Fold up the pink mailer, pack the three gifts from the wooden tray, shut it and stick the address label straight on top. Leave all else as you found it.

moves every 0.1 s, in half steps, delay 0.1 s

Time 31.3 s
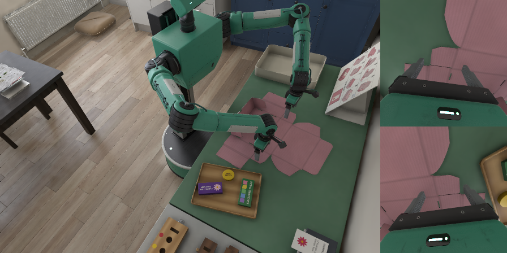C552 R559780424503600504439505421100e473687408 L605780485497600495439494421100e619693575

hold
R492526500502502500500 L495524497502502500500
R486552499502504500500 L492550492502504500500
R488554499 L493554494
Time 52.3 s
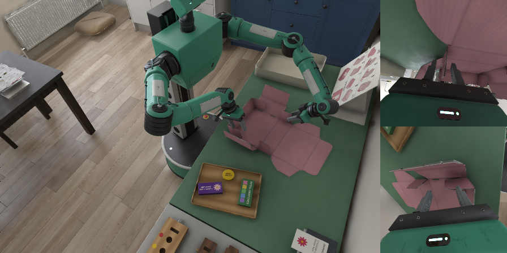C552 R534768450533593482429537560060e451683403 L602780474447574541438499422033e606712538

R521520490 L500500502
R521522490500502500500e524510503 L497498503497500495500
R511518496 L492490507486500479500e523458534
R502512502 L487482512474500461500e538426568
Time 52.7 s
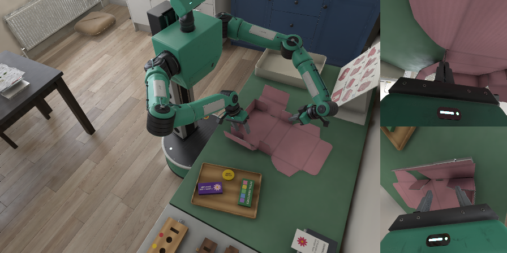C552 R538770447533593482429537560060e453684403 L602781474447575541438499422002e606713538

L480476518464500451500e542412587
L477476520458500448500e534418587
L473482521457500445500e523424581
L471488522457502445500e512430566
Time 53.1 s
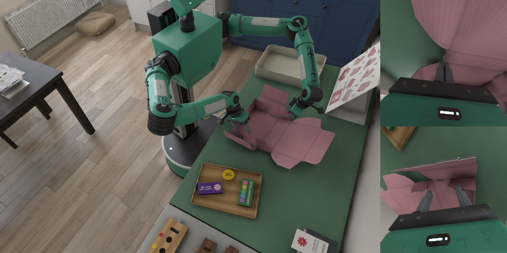C552 R539770447533593482429537560060e454684403 L599778477477595520438501422002e614695555

L468494524456502447500e503438550
R500510502 L466500525458504448500
L466508525458504448500
L466514525461502446500
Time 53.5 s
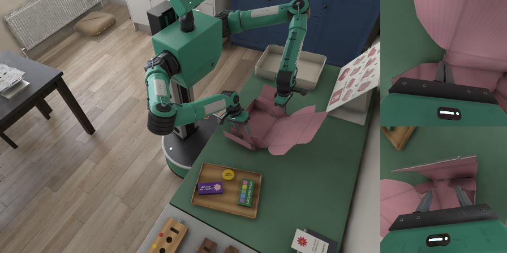C552 R538770447533593482429536560060e454684403 L594775481518597487438501421002e615681566

L468522524462502449500e502536474
L472528523460502448500e511586470
R502516500508500510500 L480526514469502463500e510586474
R502522500521498527500 L493522505487502483500
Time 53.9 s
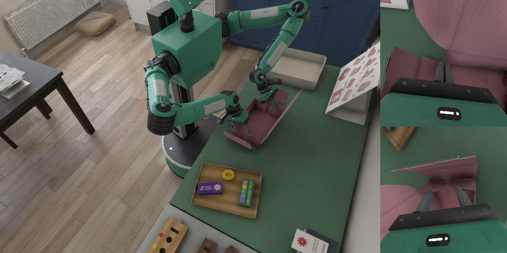C552 R538770447533593482429537560060e454684403 L587775486553573458438500422002e615686563

R502528500529496537500 L500516500
R502530500530496539500 L502516498
R502526500523498528500 L502516498
R500520502510500512500 L502516498503500503524
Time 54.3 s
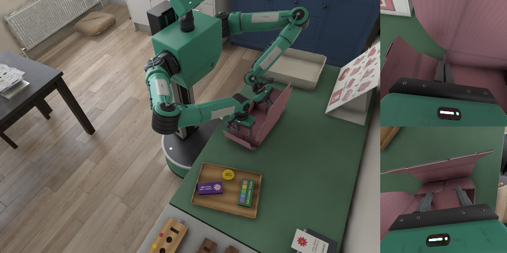C552 R539773447509600501422506563061e459685404 L586776487559566453437500422002e616691561

hold
R500518498
R500518498500500500503
hold
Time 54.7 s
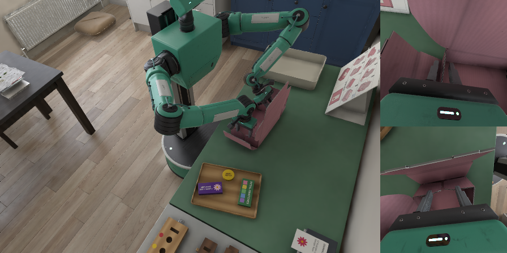C552 R539773448505600505422500563059e460686404 L586778487558567453437500422026e616692561

L487476513505500507500
L467442538510502521497
L469428548518504539500e505428589
L486434544525506553496
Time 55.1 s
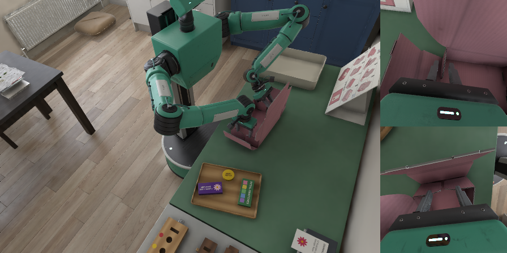C552 R539773448506600505422501563060e459686404 L583773490553572455437498422025e617688566

L499440534529506564500
L501440531530508566494
L511442535522508566500
L527448547512508566492
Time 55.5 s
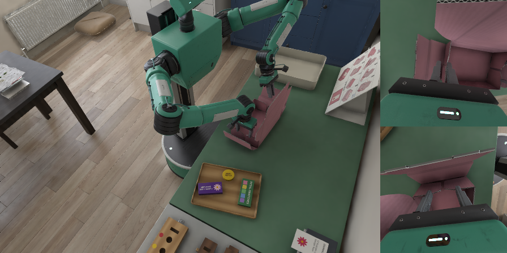C552 R539773448506600505422501563060e459686404 L581761498522592469436489424015e617676590

L554468563496508556500
L574494574476504542495
L564536555473500529500e481574623
L529578519480500516500e493556550
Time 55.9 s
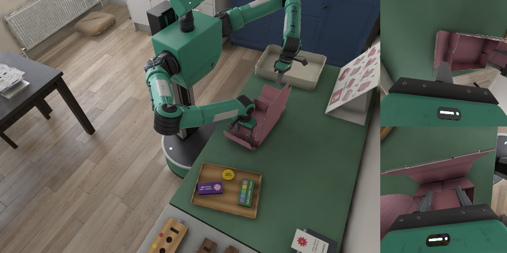C552 R539773448506600505422501563060e459686404 L589753509479594473441466427000e616688620

L504576491490500506500e504532499
L496538489
L497506495500500500500
hold
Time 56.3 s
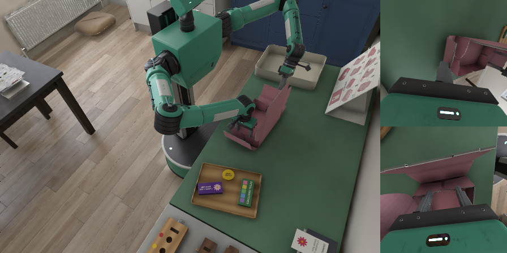C552 R539773448506600505422501562060e459686404 L595766513469587461446450432000e615696625

L500500500500500500500
R498518498 L493520496500498500500
R498518502 L484550490500496500515
L472550477492498507500
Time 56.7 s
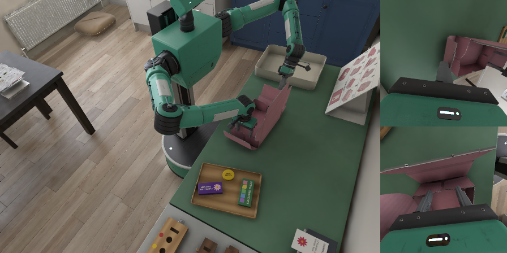C552 R539773448506600505422501562061e459686404 L595767513469587461446450432000e615696625

R498518502 L465520462480498516520
L466496458473498521500
L475492466473500521512
L478494471476500517500e500526500
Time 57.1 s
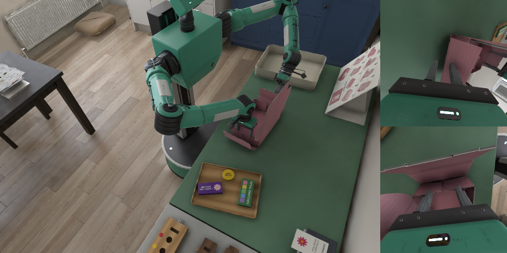C552 R539773448505600505422501563061e460686404 L589773507462578450453437438030e617702623

L476494468481500512513
L473494463486500509500
L473494463488500510504
L473496463495500505500
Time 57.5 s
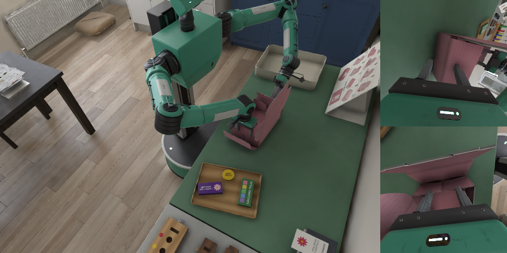C552 R539773448505600505422501563061e460686404 L584772500454566440460425448055e617707621

L473500465505500497504
Re506510499 L471504465510500492500e516466436
L471506465512500490495
L474514470524500483500
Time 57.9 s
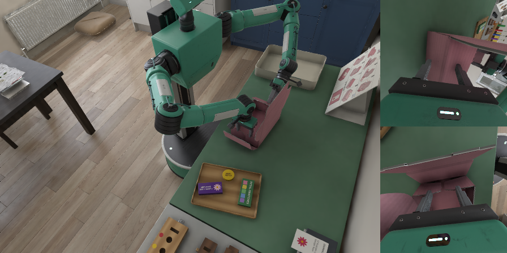C552 R540773448505600505422501563061e460686404 L578772493454566441459425448063e620705612

L482522482541500470494
L491526494548498457500e494406378
R496518501502500502500 L495528497541494452490e484428378
L498532502532490446500e484460394
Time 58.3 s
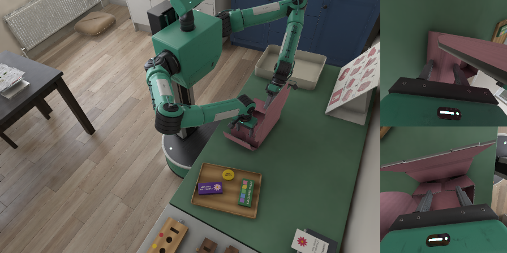C552 R540773448505600505422501563061e460686404 L575775489470586459447450432052e620688591

L500530502521490441490e482482396
L505532507514492438486
L507534508508494438490
L508528510504498446492e475512410
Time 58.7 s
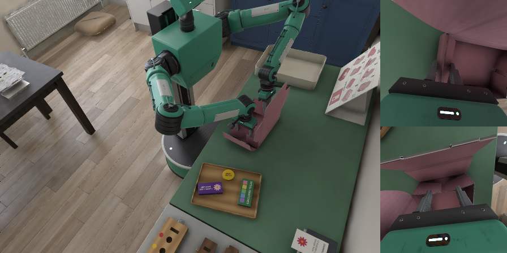C552 R540773448505600505422500563061e460686404 L576781490512596475439487422029e616681569

L511522515505500460490e489532446
L515514518507500469494e494530464
L513510517508502471500
L511512515507502477500
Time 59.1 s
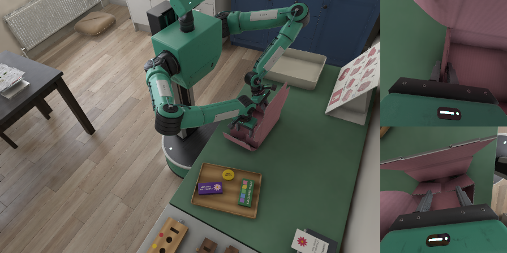C552 R540773448505600506422500563061e460686404 L577784492542588477439509421018e612684555

L509518514e502528490
L508524512505498497500e511540505
L508526512e512542509
L508524512e505534503
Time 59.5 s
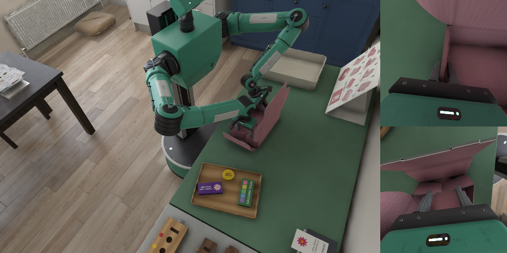C552 R539773448505600506422500563061e460686404 L578785492550583477439516422018e612688552

L508522510
hold
hold
L507522508
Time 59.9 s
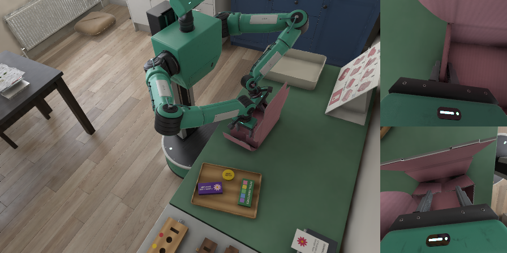C552 R539773448505600506422500563061e460686404 L578786493550584478439516422018e613690553

L505522503
L502524500501500496497
L500524498
hold
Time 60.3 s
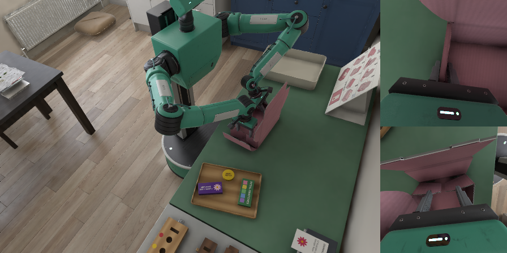C552 R540773448505600505422500563061e460686404 L577787493549584479440516422019e612691552

L502522498499500496510
hold
hold
L504520499
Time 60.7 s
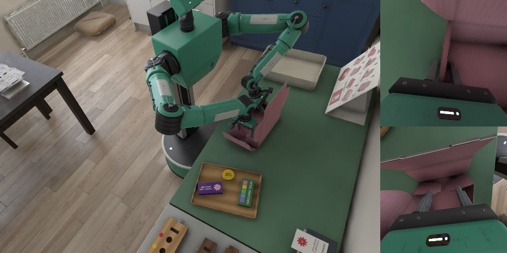C552 R540773448505600505422500563062e460686404 L577787493548585479439515422029e613691553

hold
L504520499500498492490
hold
hold
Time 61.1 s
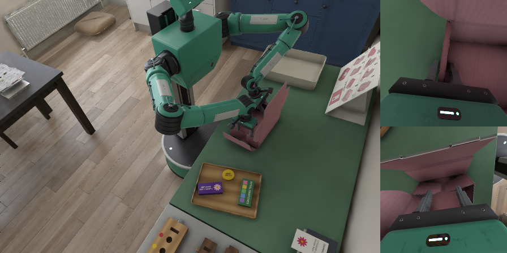C552 R540773448505600506422500563062e460686404 L577787493548585479439516422021e612691553

L502520498
hold
L502520498499500494492
hold
hold
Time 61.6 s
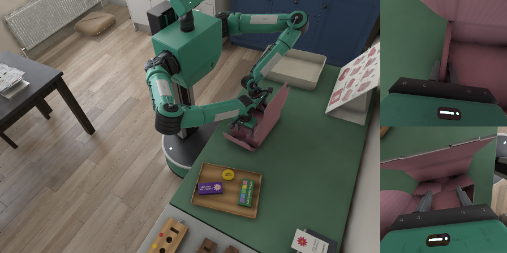C552 R540773448505600505422500563062e460686404 L577787493548585480440516422019e612691553

hold
R496512499
R492496492495498495500 L502520498500502492510
R487470485490496490500
R480430487489494485500e451456499
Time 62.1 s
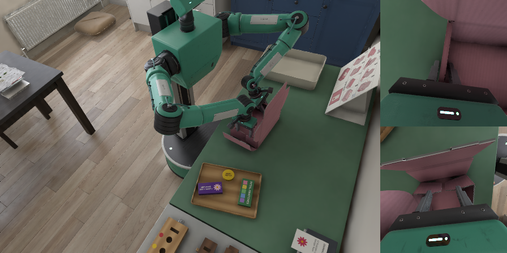C552 R539772447507600503422503562062e459686404 L577787493548585480439516422028e613691553

R477400491487490483494e438444503 L502520498
R478414489491470484500 L502522498
R483450482494448489495
R489476477495436493500 L502524498
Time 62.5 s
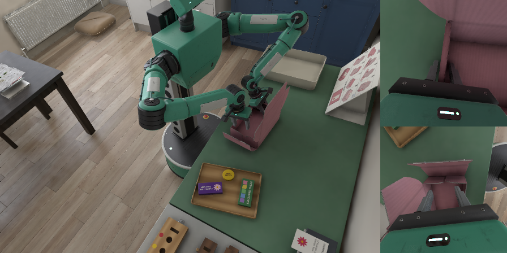C552 R535756445518598498416516552056e446678404 L577787493548585479438516423028e613691553

R490488479497432495495
R492494482497432495500e468516495 L504524499499496494496
R492496480497434495495e472514496 L504522499
R492496480497434495500e476516497 L504520499
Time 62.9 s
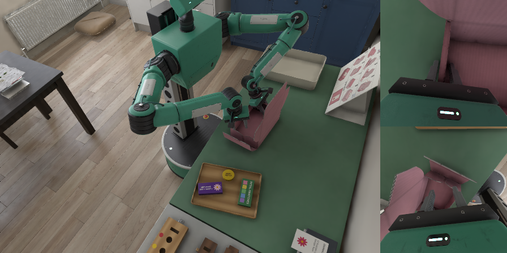C552 R533752440522597506402522501041e437681403 L577787492547586479438516423024e613691553

R490496481499432496494 L504518499
R490498479499432496500 L504516499
R489498477499432494491
R484498472500434492500
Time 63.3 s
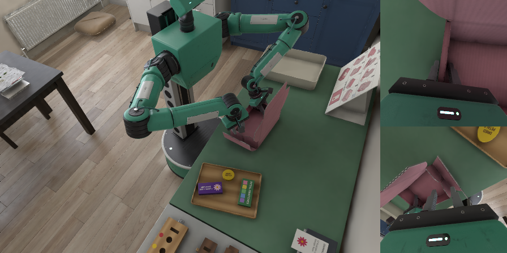C552 R531752436520597515414525455027e432685402 L577787493548586480438516423024e613691553

R480500463503438488482e464522498
R468512442515454479500e434538502
R463526428526474473493
R477560454525488479500
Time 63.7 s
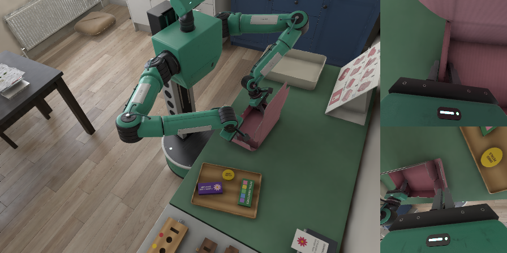C552 R525753426524592530441538429000e423691402 L577787493548585480438516423024e613691553

R503584495515496487500
R514562511
R507522508 L505518503497498493500
hold
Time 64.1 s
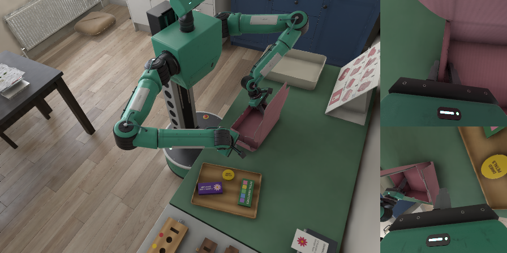C552 R524766423530587540447550431000e417701402 L577787492548585480439516423024e612691552

hold
R502500502
hold
R503500503
R503500503
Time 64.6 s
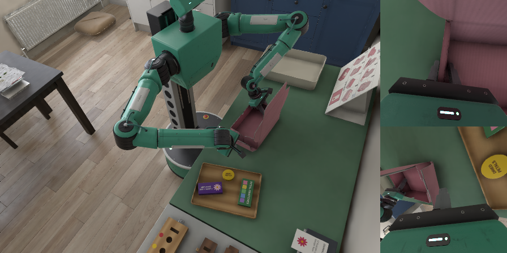C552 R524766423530587539447550431000e417701402 L577787492548585480439516423024e612691552

R503500503
hold
hold
R512530513
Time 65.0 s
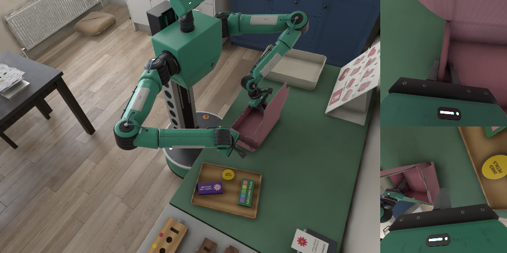C552 R525766423530587539447550431000e417701402 L577787492548585480439516423024e612691552

R521554527502500498515e530518494
R527540537514500491500e522524495
R527508535525500481524e504526499
R524494532528500477500
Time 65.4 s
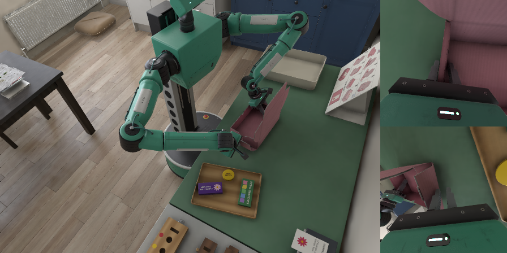C552 R529773429534583545449556435025e421704401 L577787492548585480439516423024e612691552

R520494529525500479513
R522492529522500484500
R525492534517500487512
R529492537513500488500
